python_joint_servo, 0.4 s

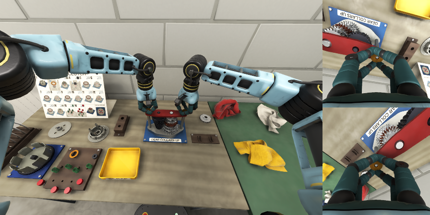R joints 99 37 -92 95 -83 92 -167, 492 -133 178, 1 0 -100, 70 71 1, 0, tips 20 -1 128, 19 6 130, -19 2 128, -19 -7 131. L joints 126 9 -130 81 -47 69 150, 507 46 180, 0 0 -100, -16 99 0, 0, tips 20 -1 126, 19 -6 131, -19 -5 130, -19 5 130. Torso joints 718. Base. Head -2 45. Camera 136 -4 561, 71 -3 -70, -4 -100 0
right.servo_j([1.735, 0.639, -1.614, 1.658, -1.441, 1.607, -2.916])
right.gripper.move(0.000)
right.move_thumb(0.020, -0.001, 0.128)
right.move_index(0.019, 0.006, 0.130)
right.move_middle(-0.019, 0.002, 0.128)
right.move_ring(-0.019, -0.007, 0.131)
left.servo_j([2.198, 0.157, -2.271, 1.414, -0.816, 1.209, 2.615])
left.gripper.move(0.000)
left.move_thumb(0.020, -0.001, 0.126)
left.move_index(0.019, -0.006, 0.131)
left.move_middle(-0.019, -0.005, 0.130)
left.move_ring(-0.019, 0.005, 0.130)
torso.move(0.718)
base.move(0.000, 0.000, 0.000)
head.move(-0.038, 0.778)

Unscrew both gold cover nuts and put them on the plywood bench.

right.servo_j([1.739, 0.635, -1.615, 1.655, -1.441, 1.615, -2.925])
right.gripper.move(0.001)
right.move_thumb(0.019, 0.011, 0.120)
right.move_index(0.019, -0.020, 0.112)
right.move_middle(-0.019, -0.018, 0.114)
right.move_ring(-0.019, 0.022, 0.111)
left.servo_j([2.212, 0.147, -2.291, 1.414, -0.792, 1.198, 2.751])
left.move_thumb(0.019, -0.009, 0.121)
left.move_index(0.019, 0.022, 0.112)
left.move_middle(-0.019, 0.022, 0.112)
left.move_ring(-0.019, -0.022, 0.112)
